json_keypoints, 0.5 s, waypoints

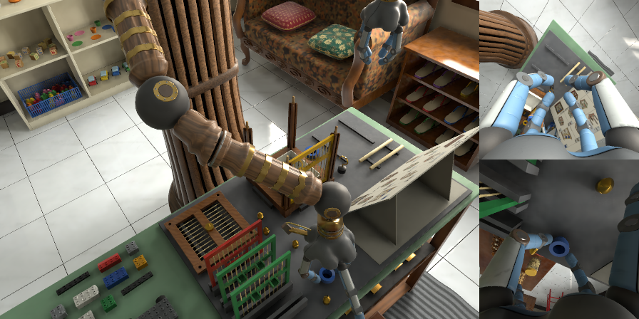R 802 -140 45, 13 -3 -99, 25 97 0, 45, tips 0 -32 179, 145 0 158, 0 33 179, -146 0 157. L 462 363 340, 0 0 -100, 8 100 0, 37, tips 0 28 179, 28 0 179, 0 -28 179, -27 0 178. Base. Camera 1054 -528 973, -58 35 -73, 58 81 -7
{"right": {"points": [786.2, -135.8, 163.8, 794.0, -171.2, 44.9, 810.6, -108.3, 45.1], "thumb": [0.0, -31.8, 178.8], "index": [145.2, -0.1, 158.4], "middle": [-0.3, 32.8, 178.9], "ring": [-145.8, -0.1, 157.4]}, "left": {"points": [461.2, 362.8, 460.4, 463.9, 391.0, 340.4, 459.2, 334.5, 340.4], "thumb": [0.0, 28.1, 178.8], "index": [27.9, -0.2, 178.7], "middle": [-0.1, -28.2, 179.1], "ring": [-27.3, 0.1, 178.4]}, "base": [0.0, 0.0, 0.000]}

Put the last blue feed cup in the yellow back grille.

{"right": {"points": [786.2, -135.8, 163.9, 796.9, -160.5, 45.0, 807.8, -119.0, 45.1], "thumb": [0.0, -26.4, 178.2], "index": [146.5, -0.1, 157.8], "middle": [-0.3, 25.8, 177.3], "ring": [-144.8, -0.1, 158.4]}, "left": {"points": [461.3, 363.0, 460.3, 463.9, 391.2, 340.3, 459.3, 334.5, 340.3], "thumb": [0.0, 28.7, 179.2], "index": [28.3, -0.1, 178.9], "middle": [-0.1, -28.5, 179.2], "ring": [-27.7, 0.1, 178.6]}, "base": [0.0, -0.1, 0.000]}
